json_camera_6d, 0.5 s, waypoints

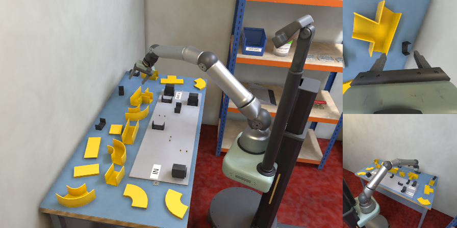R -207 -207 1777, -54 65 53, -83 -30 -47, 77. Base. Camera 980, 3 -82 -58
{"arm": {"position": [-0.207, -0.207, 1.777], "rotation": [0.146, 0.696, -0.703, -0.831, -0.300, -0.469], "gripper": 0.077}, "base": [0.000, 0.000, 0.000]}

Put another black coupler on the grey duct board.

{"arm": {"position": [-0.250, -0.217, 1.789], "rotation": [-0.326, 0.263, -0.908, -0.679, -0.734, 0.031], "gripper": 0.077}, "base": [0.000, 0.000, 0.000]}
